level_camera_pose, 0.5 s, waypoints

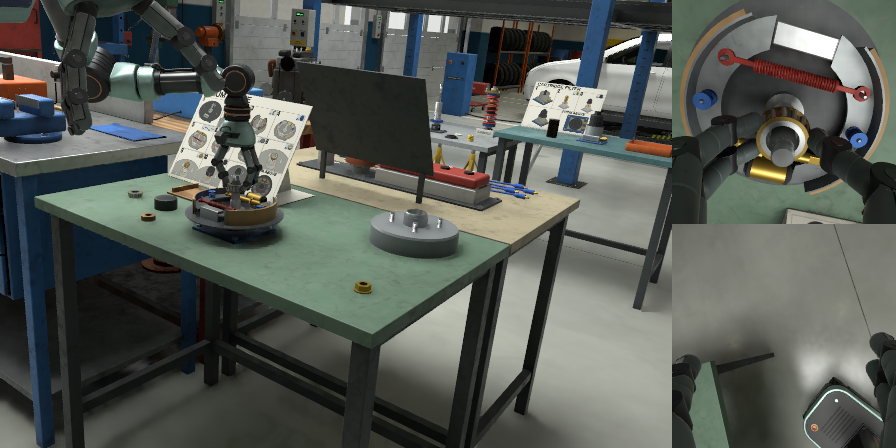R -179 85 620, 42 90 -14, -73 25 -64, 126, tips 0 -75 146, 12 74 147, -12 74 147. L -203 373 1389, 1 100 0, -91 1 40, 33, tips 0 26 145, 12 -24 146, -12 -25 146. Base. Camera 490, 3 31 95, 100 -8 0
R455521405542590486427525436126t500500500i500500500m500500500 L449593597501600500409501540033t500500500i500500500m500500500 B500500500

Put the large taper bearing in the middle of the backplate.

L449603597501600501409501540018t500485495i500512497m500512496
